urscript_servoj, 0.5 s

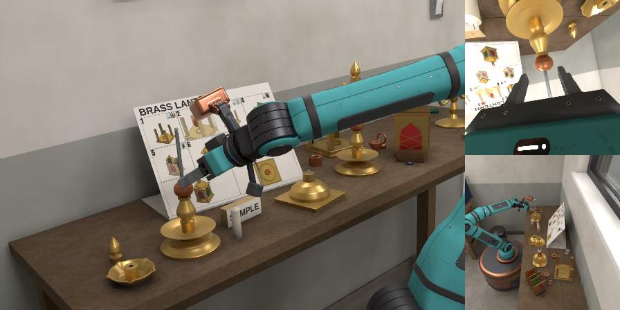R joints -62 -35 138 -54 34 66, 339 312 165, 74 44 -50, -51 86 0, 59. Camera -636 690 516, 86 -42 -29, -46 -89 -9
servoj([-1.0868, -0.6106, 2.4013, -0.9394, 0.5968, 1.1504])
rq_move(117)

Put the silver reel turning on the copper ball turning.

servoj([-0.7974, -0.7023, 2.3433, -0.2420, 0.5465, 0.2914])
rq_move(130)
